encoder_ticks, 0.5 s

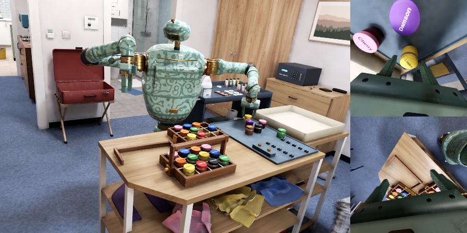R joints 112 65 -79 110 140 -126 18, 471 -330 273, 20 1 -98, -93 31 -19, 110. L joints 96 102 -104 129 115 -116 28, 249 488 61, -24 20 -95, -62 -78 -1, 60. Torso joints 297. Base. Camera 1723 -439 617, -90 26 -35, 24 97 10
3324,2790,1146,3301,3638,616,2251,110,3139,3209,867,3514,3354,732,2370,60,297,0,0,2048

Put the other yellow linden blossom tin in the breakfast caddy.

3324,2791,1146,3302,3638,617,2251,110,3140,3224,887,3528,3366,722,2372,36,297,0,0,2048
